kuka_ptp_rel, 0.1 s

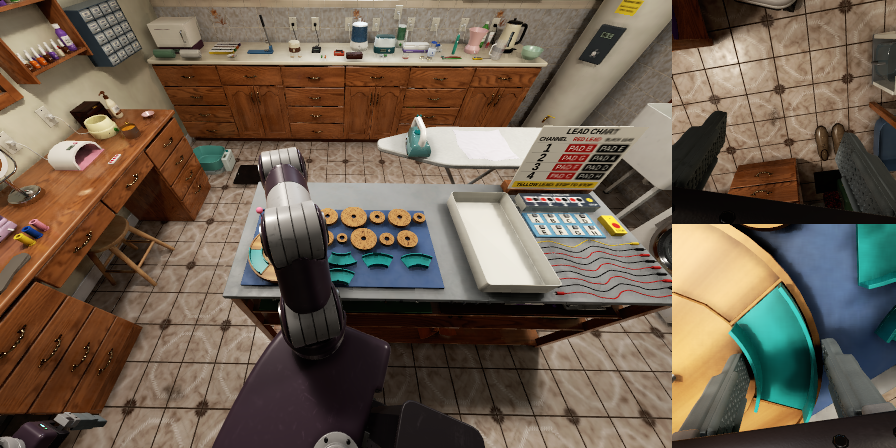R joints 54 30 50 90 0 11 -135, 248 -451 51, -1 1 -100, -98 17 1, 63. L joints -2 24 13 111 0 31 2, 419 173 219, 0 0 -100, 0 100 0, 94. Torso joints 803. Base. Head -69 52. Camera -31 -72 852, 22 -57 -79, -93 -36 0

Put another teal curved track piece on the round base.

R: PTP_REL {A1 0.03, A2 -0.12, A3 -0.02, A4 0.08, A5 0.00, A6 0.06, A7 -0.03}
